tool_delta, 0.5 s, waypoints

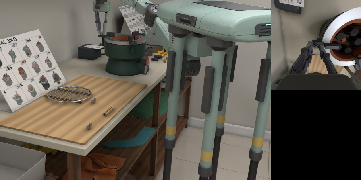R -181 366 2001, 0 100 0, 98 0 -20, 21. Base. Camera 606, 1 35 94, 100 -3 0

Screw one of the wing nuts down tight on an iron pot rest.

R500500500500500370500 B500500500
